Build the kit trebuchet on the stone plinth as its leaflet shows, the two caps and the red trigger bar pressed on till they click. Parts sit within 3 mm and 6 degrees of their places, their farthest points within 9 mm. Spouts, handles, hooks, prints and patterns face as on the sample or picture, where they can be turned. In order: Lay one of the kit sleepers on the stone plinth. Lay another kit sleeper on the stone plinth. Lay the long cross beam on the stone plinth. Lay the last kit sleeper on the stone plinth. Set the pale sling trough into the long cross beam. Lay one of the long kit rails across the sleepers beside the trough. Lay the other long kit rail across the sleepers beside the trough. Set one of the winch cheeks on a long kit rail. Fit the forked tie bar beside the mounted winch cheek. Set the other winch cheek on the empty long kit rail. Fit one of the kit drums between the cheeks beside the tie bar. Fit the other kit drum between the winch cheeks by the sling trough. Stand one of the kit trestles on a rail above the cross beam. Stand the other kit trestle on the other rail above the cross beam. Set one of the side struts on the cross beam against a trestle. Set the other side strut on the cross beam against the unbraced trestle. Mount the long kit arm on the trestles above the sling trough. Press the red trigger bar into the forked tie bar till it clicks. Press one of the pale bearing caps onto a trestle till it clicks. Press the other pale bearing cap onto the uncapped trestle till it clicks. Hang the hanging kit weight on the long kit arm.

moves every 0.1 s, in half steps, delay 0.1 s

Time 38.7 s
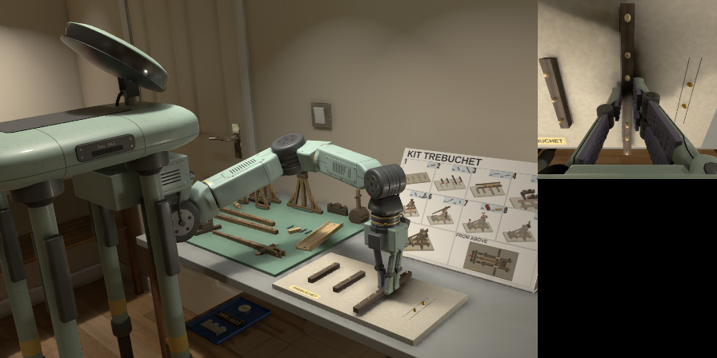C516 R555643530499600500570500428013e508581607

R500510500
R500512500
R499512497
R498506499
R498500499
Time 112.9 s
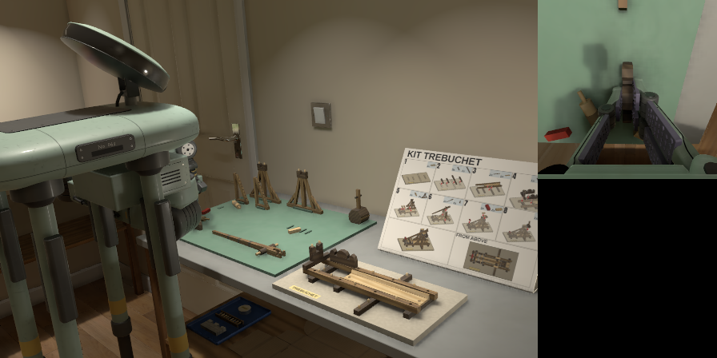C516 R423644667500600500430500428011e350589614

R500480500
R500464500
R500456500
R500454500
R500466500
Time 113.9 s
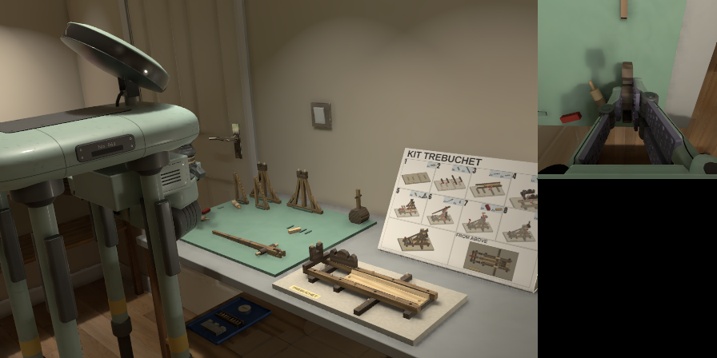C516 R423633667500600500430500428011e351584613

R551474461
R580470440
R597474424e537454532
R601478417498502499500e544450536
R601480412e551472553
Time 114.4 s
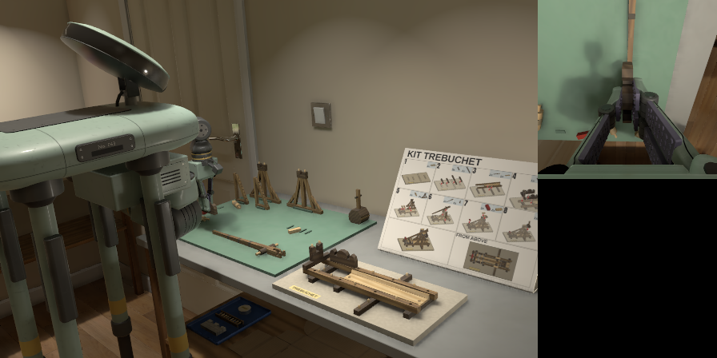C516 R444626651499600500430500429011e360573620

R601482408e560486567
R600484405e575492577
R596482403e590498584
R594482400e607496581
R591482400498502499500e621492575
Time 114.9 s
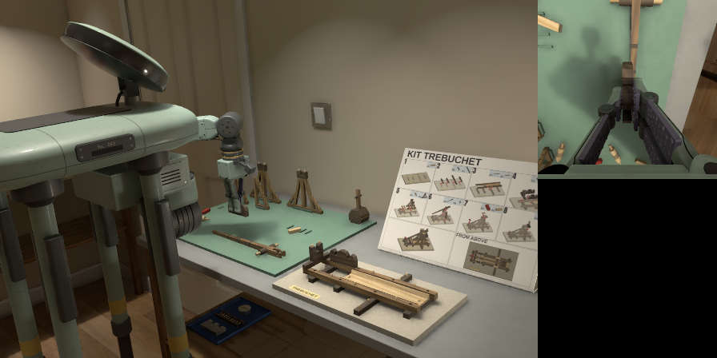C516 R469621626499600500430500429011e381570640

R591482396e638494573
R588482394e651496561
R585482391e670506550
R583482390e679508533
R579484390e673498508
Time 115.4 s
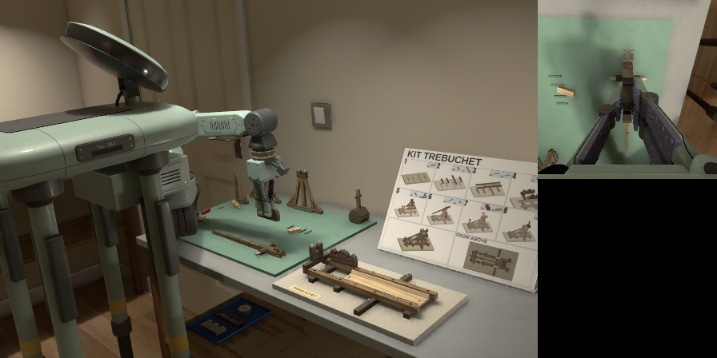C516 R490617601499600500429500430011e414568653

R576484386499502497500e672494484
R576484382e676504468
R574488381e664504451
R570494381e655510438
R565508381e636506426
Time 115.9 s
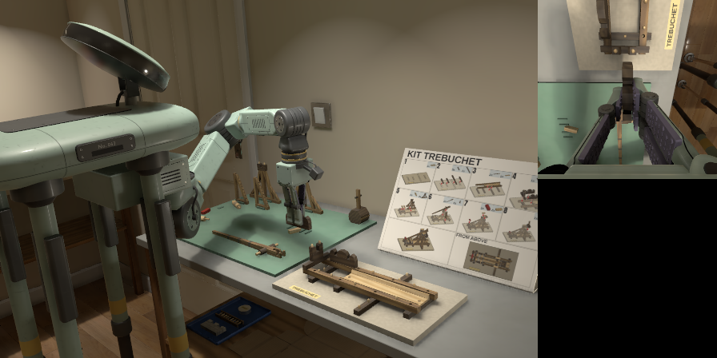C516 R510613571499600501428500430011e459567648

R560526387e624518424
R544560417e594542447
R527588451498502499500e560552474
R513588480e530544495
R505566494e512530504
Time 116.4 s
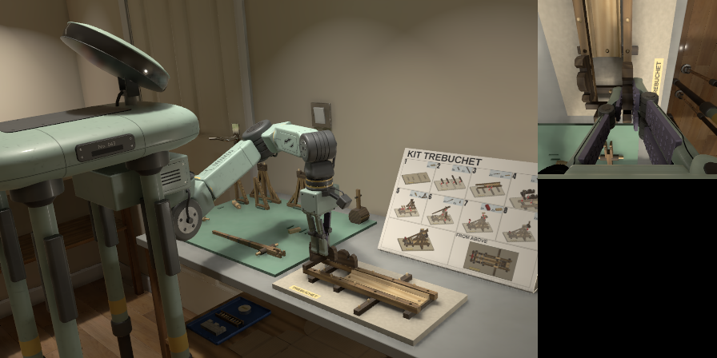C516 R521629549499600501428500431011e489576632

R500534500e502516505
Re501508503
hold
R500502500
hold
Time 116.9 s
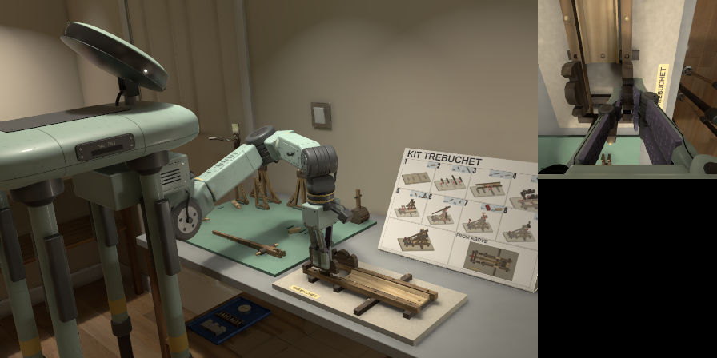C516 R521633549500600500428500431011e489579633

R502504501
R502506501500498500500
R500508500
R500510500
R500510500
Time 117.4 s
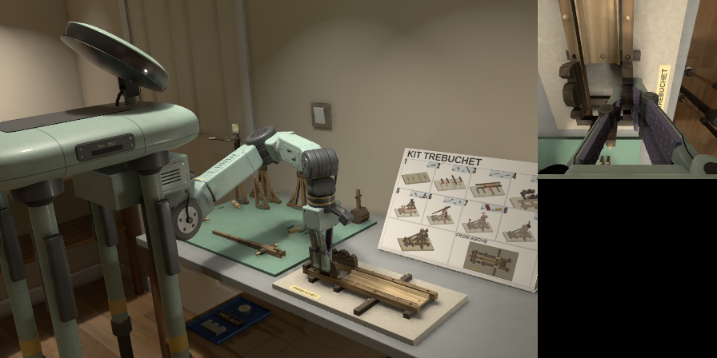C516 R521635549500600500428500430011e489579633

R500510500
R500514500
R500514500
R500508500
R500502500
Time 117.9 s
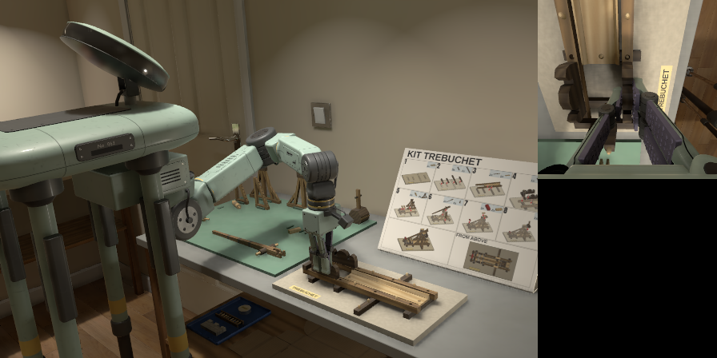C516 R521636549500600500428500430011e490580633

hold
hold
R502502501500500500510
R502502501500500500507
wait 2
R500498500
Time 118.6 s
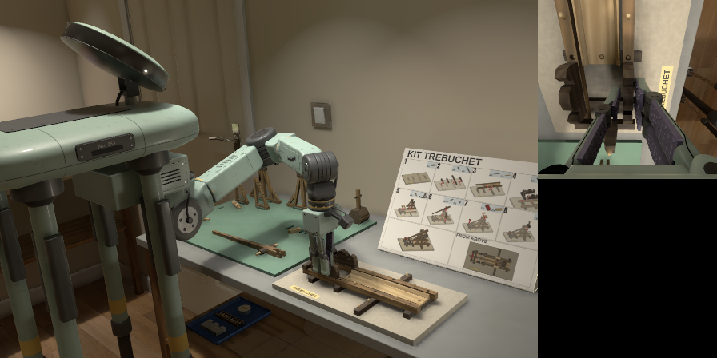C516 R521637549500600500428500430018e490580633

R500492500
R499474502
R497450505
R489428521500500500514
R476412551500496500500
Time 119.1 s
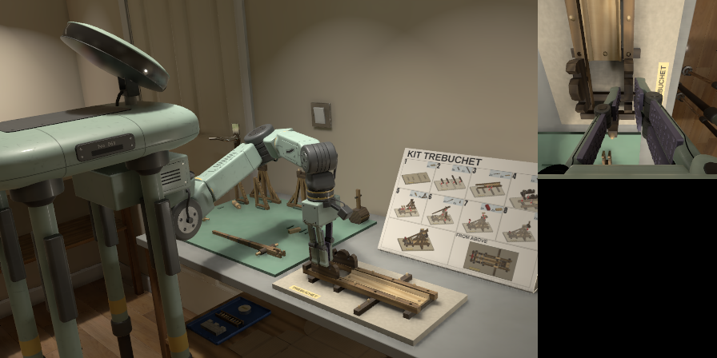C516 R521629550500600500428500430018e489577633

R465424583500494500500
R453454606500494500500
R445486618501492503500e398532576
R440504622501492503500e377530574
R438512621502492501500e356516562
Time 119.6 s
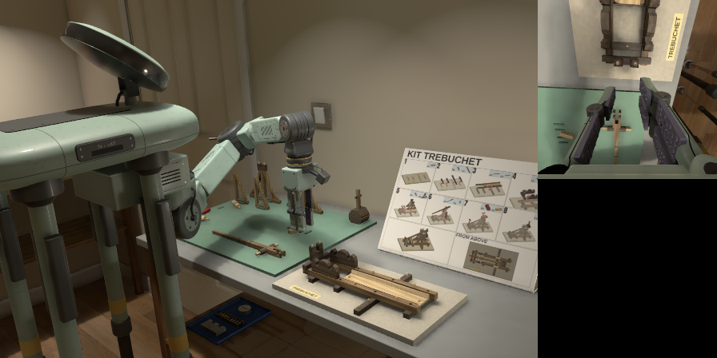C516 R508617577500600499433500426032e461578652

R436514618502492501500e338500545
R433518618502492501500e332504531
R432518616502492501500e334506514
R430518615501492503500e334502496
R429516614501492503500e341506482
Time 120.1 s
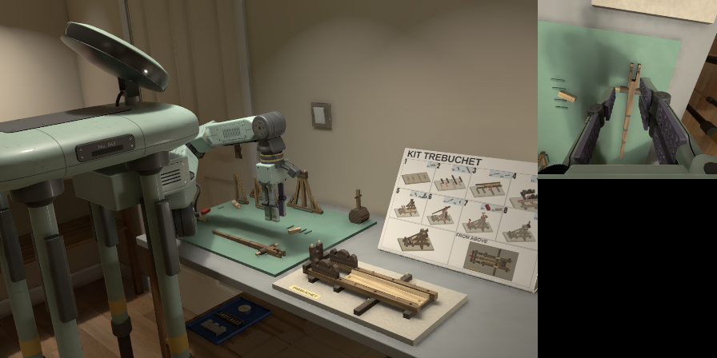C516 R491621607500600500438500421032e418580658

R424516614502490501500e343504465
R423518611502490501500e353504454
R421518608502492501500e375504445
R419518607502492501500e387506440
R416518608502492501500e399506438
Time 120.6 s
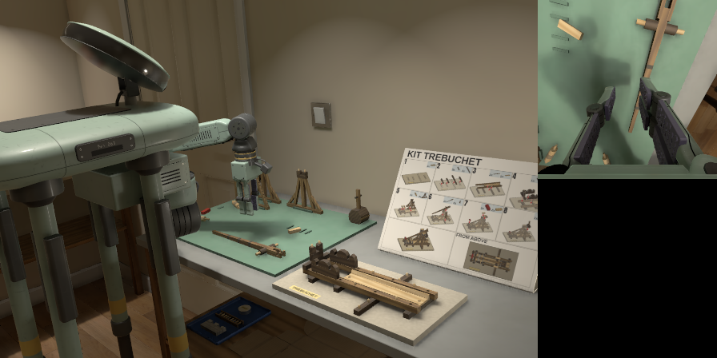C516 R470625636500600500445500417032e382582646

R415516605502492501500e417510442
R412516603502492501500e428498439
R412516599502492501500e440500445
R407516599502490501500e451514455
R409518595502492501500e464520466
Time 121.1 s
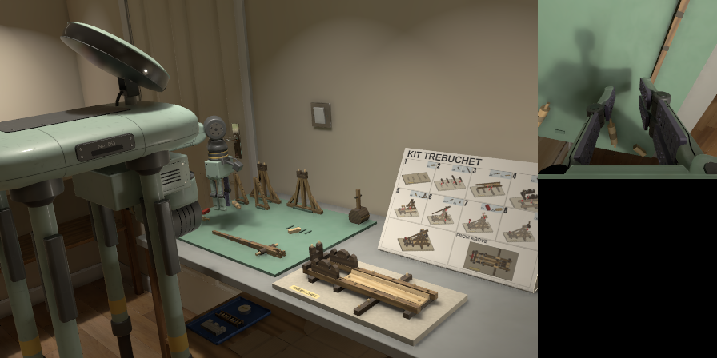C516 R447629663501600500451500413032e363584631

R411522591502492501500e470496462
R415524583502492501500e478490469
R426524570502494501500
R446524549502496501500
R467520530
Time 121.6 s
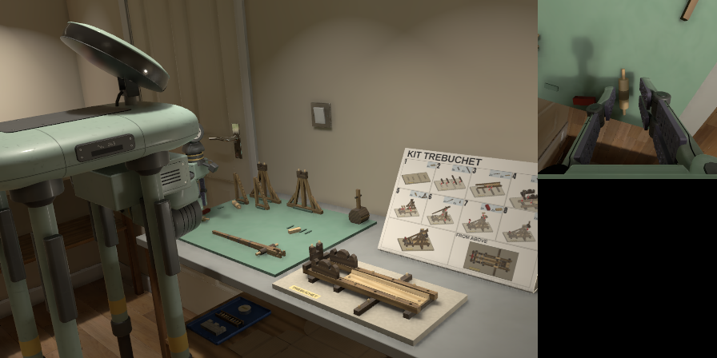C516 R426635682501600499457500410032e357586624

R486510513501498503500
hold
R502500501
hold
R502506501
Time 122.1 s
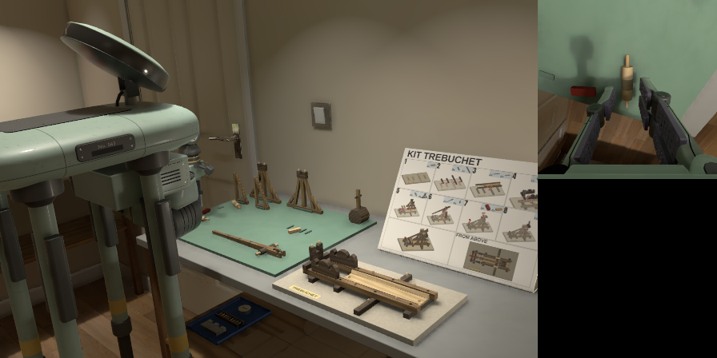C516 R424636683500600500457500409032e357587624

R502516501501500498500
R502530501
R500538500
R501538498
R500530500
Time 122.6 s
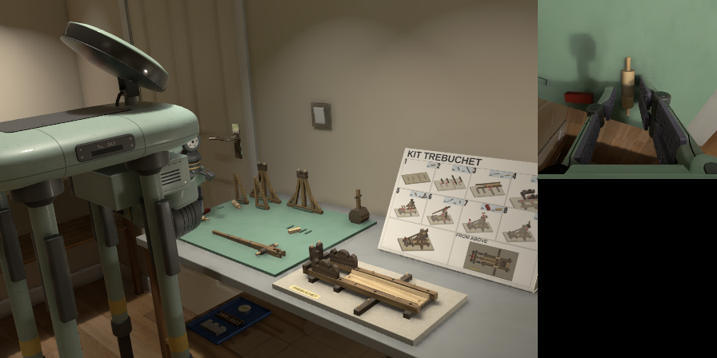C516 R425643683500600500457500410032e357590624

R500520500
hold
hold
R500498500500500500476
hold
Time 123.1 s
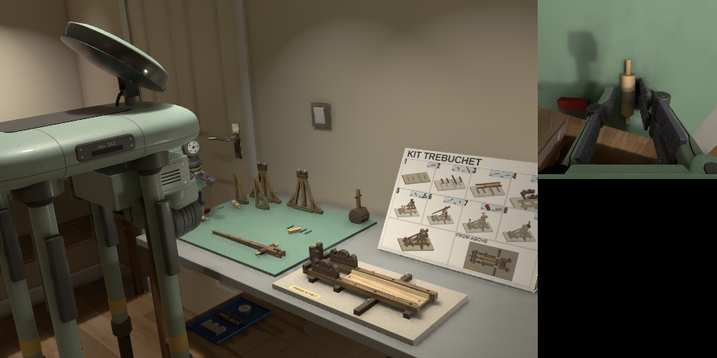C516 R425646683500600500457500409032e356592624

hold
hold
hold
hold
hold
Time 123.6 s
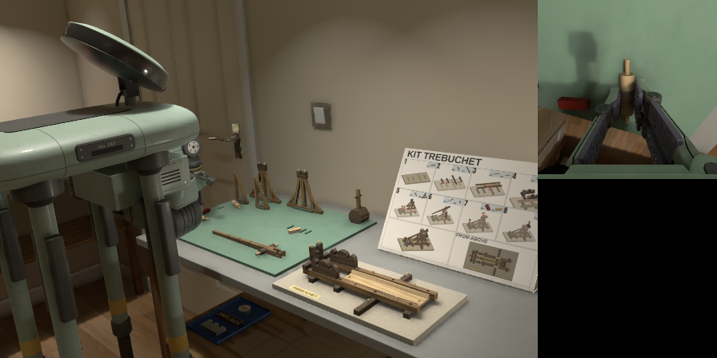C516 R425646683500600500457500409017e356592624

hold
hold
R500496500
R500486500
R500470500
R500458500
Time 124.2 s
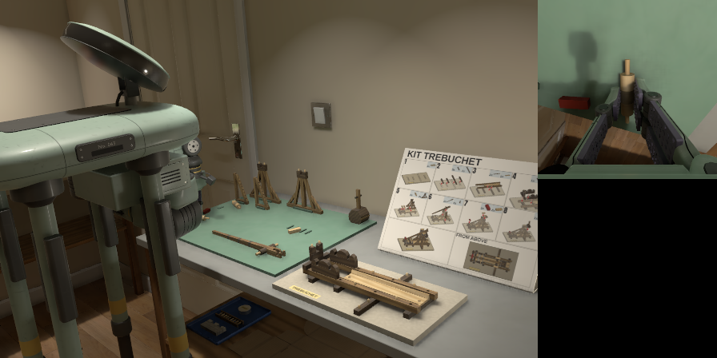C516 R425644683500600500457500409016e357590624

R500454500
R500458500
R500476500
hold
R500500500
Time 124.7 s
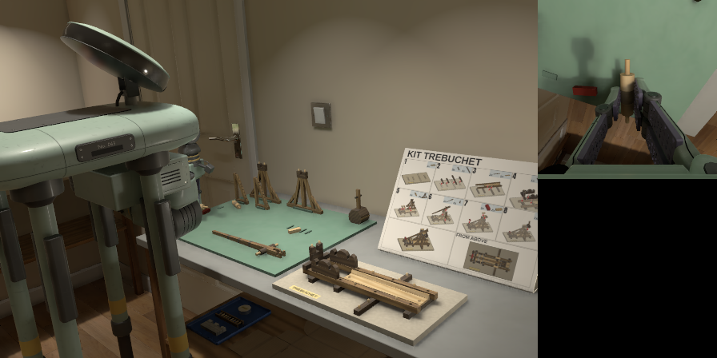C516 R425635683500600500457500410016e357586624

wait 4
R499500502
hold
hold
hold
R516490477500510500500
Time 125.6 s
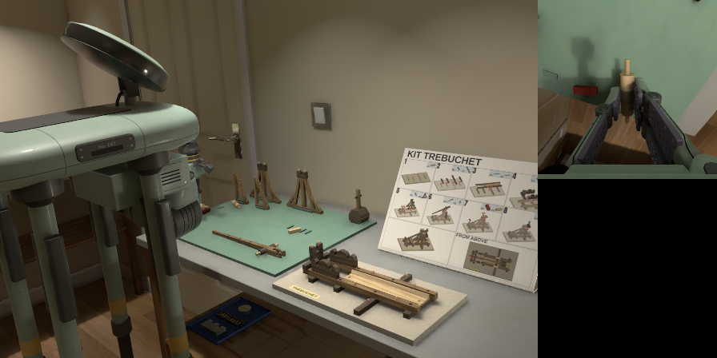C516 R425635684500600500457500409016e357586624

R535478453500520500500
R554474429502532501500
R569476414500538500500
R576480404498542499500
R577484402497544501500
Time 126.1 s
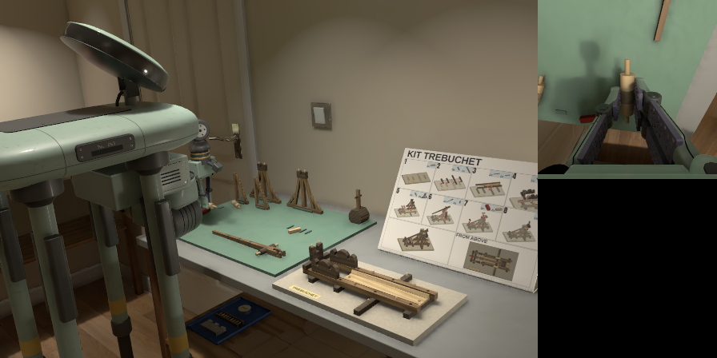C516 R439629665500600501434501425016e359583625

R578486400497544501500
R579486403498544499500
R579486403498544499500
R579486401498544499500e560474546
R577486402498542499500e569468546
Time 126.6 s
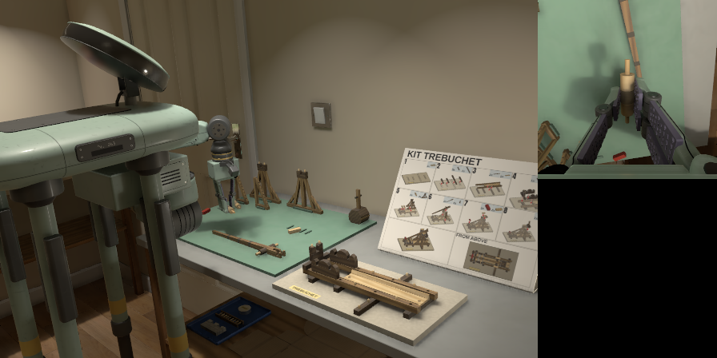C516 R460625639499600501410500457016e371578635

R577484402496542498500e581468548
R580484400496544498500e595466551
R579486401498544499500e611472552
R580486400498544499500e634492559
R579486401498544499500e646498552
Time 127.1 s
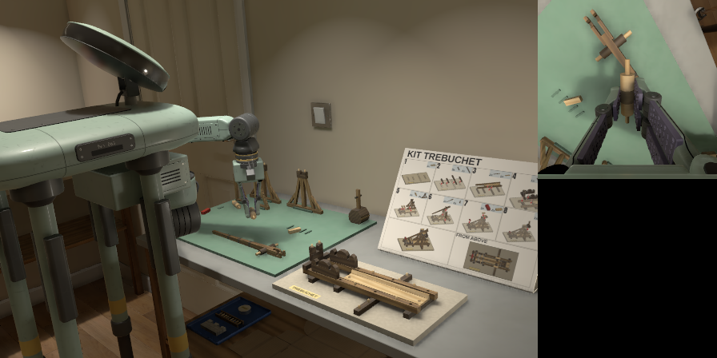C516 R480621613500600501400500495016e398570649

R579486403498544499500e658506542
R577484402498544499500e659496523
R578486400498544499500e666506508
R579484401498542499500e664504491
R580486400498544499500
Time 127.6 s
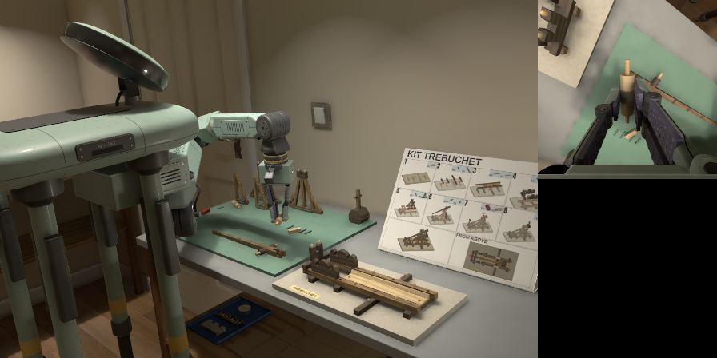C516 R501618588499600500406499535016e442570654

R577488402499542497500
R577492402499542497500e641510448
R577502407499542497500e636528444
R565534421498536499500e606532451
R548560441498526499500
